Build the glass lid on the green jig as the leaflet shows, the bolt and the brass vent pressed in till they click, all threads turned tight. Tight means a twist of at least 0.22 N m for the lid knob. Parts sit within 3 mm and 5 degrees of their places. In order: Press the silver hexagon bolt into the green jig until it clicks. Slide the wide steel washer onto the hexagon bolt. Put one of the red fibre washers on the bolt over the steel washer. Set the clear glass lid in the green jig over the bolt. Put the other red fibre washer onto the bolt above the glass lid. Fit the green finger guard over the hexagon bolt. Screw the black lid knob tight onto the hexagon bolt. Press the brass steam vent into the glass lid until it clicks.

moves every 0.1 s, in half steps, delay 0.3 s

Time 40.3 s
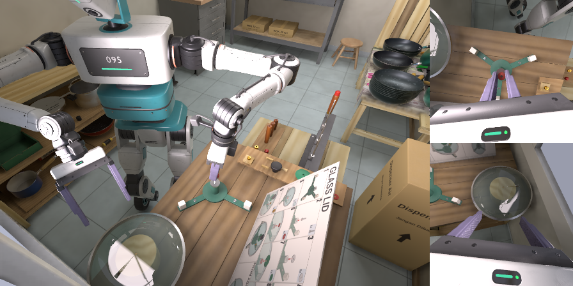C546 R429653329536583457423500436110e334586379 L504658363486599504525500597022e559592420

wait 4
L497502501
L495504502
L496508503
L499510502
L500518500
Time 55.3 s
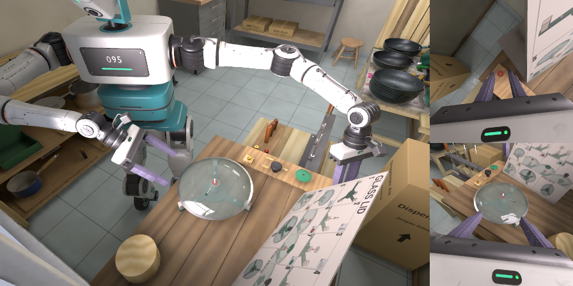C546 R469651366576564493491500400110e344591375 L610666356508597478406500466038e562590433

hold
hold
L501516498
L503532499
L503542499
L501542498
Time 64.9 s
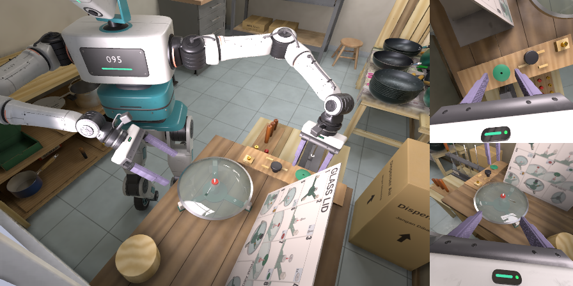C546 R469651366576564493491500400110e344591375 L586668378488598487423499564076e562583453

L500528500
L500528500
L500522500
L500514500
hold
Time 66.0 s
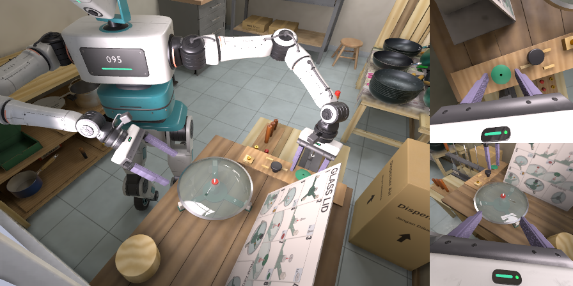C546 R469651366576564493491500400110e344591375 L586676378488598487423499564076e563584451

L500500500500500500497
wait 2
L500484500
L498466499e499504515
L486446497e497502523
L465436493e496492521
L437450488e496490521
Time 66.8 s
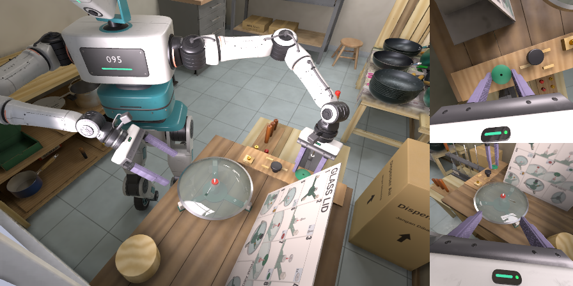C546 R469651366576564493491500400110e344591375 L586673378488598487423499564057e563585452

L413472485
L403484479
L399490482
L400490480
L400490480
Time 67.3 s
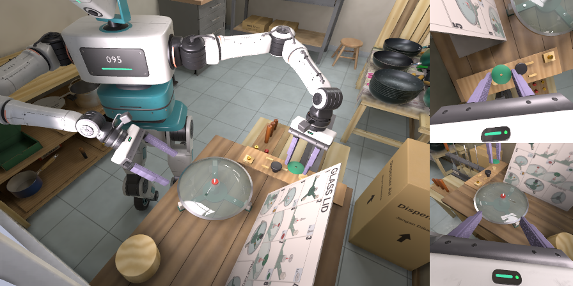C546 R469651366576564493491500400110e344591375 L570661375489598487423500564057e562583457

L400490480
L400490480500502500500
L400490480
L400488480
L402488481
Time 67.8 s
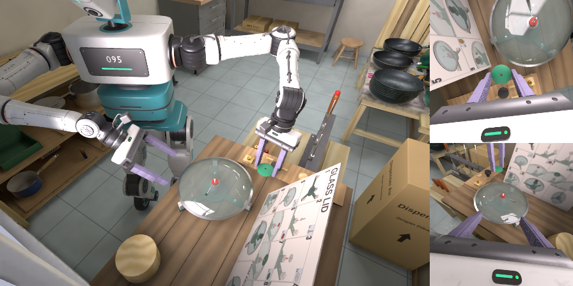C546 R469651366576564493491500400110e344591375 L542658370489599487423500564057e563583452

L404492482
L408496482
L420504486
L450516492
L480522499
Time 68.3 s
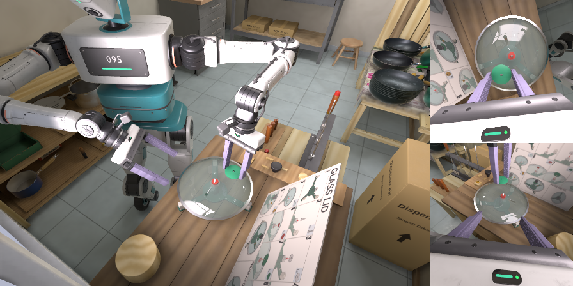C546 R469651366576564493491500400110e344591375 L515655365489599487424500564057e562589435

L496516503
hold
L500500500
hold
hold
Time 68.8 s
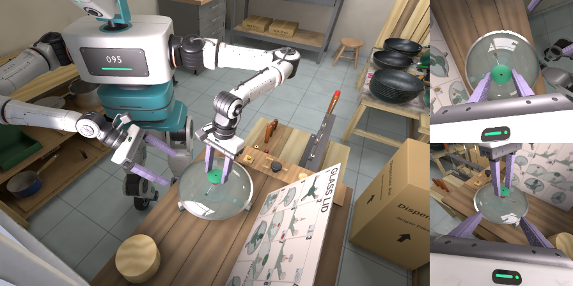C546 R469651366576564493491500400110e344591375 L505659364489598487424500564057e562591430

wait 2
L497502496
L495504493
L496506495
L498510499
L500514500
L500516500
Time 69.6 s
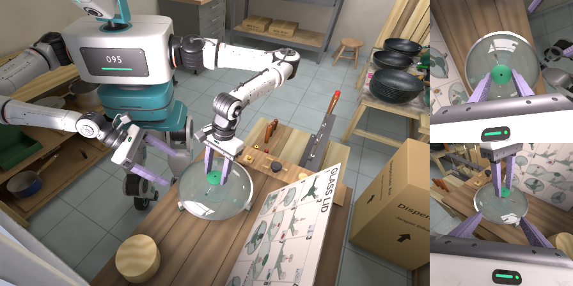C546 R469651366576564493491500400110e344591375 L505660363489598487424500564057e561592429

L500516500
L500514500
L500508500
hold
hold
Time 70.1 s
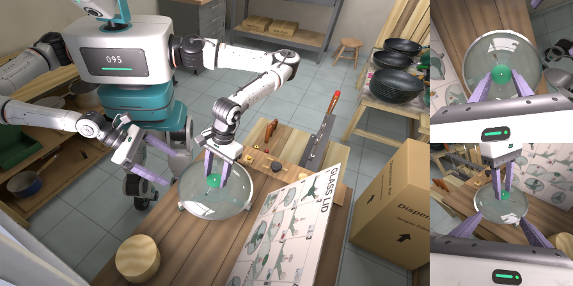C546 R469651366576564493491500400110e344591375 L505664363489598487424500565057e561592429

L500500500500500500513
hold
hold
hold
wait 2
L500484500
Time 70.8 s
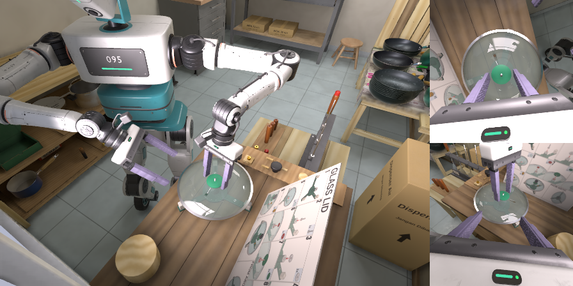C546 R469651366576564493491500400110e344591375 L505664363489598487424500564070e561592429

L505466503500498500488
L526456511503494499500
R503500499500500500518 L550456521504492497500
R514500498500504500500 L574476531505488496500
R530502499499508497500 L590500539507484495500
R550504499499512497500e516516495 L596512540509482496500e501482568
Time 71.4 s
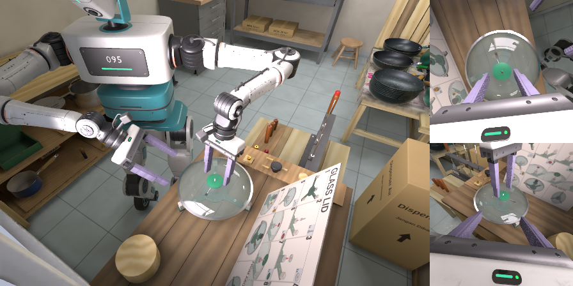C546 R469651366576564493491500400110e345591375 L509656364490599487422500562070e562589434

R570506495500516496500e562546494 L596512540507482495500e498488564
R587506493498522495500 L596512540507484495500
R590506495497524492500 L598514541509484496500
R584504494497522492500 L596512540509484496500
R573506495498520495500 L593514541507484495500
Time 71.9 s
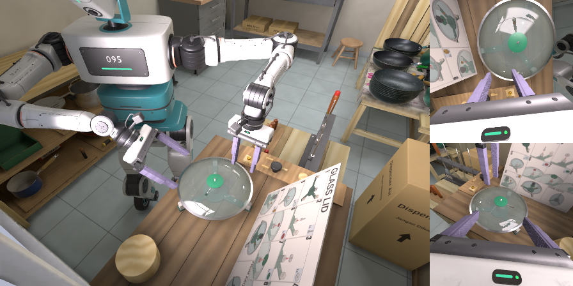C546 R482652365577562485481500402128e359601373 L534657375496600492413500549058e563584452

R554504496497514496500 L583526536506484496500
R534502499499508497500 L566536529506488496500
R514502498 L539538516504494497500
R503500499498502499500 L515530506501496498500
L504516502
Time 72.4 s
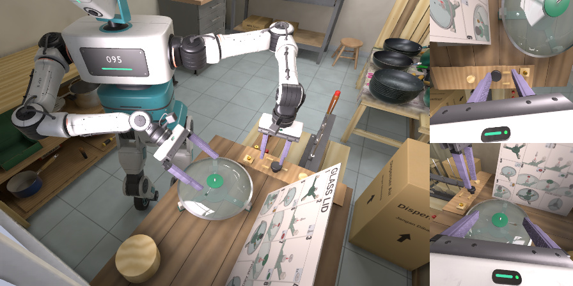C546 R502653364576558471464500407128e377611376 L559662386499600499407499536058e561580460

R500500500500500500500 L500506500
R500500500
hold
hold
L499510497
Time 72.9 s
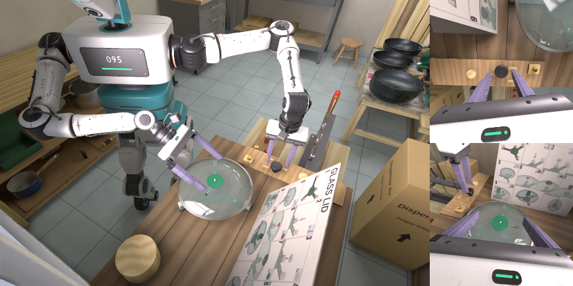C546 R503654364576557469463500407128e377611376 L563668387500600500406500533058e561580459

L497520496
L498526499
L500524500
L500518500
L500512500
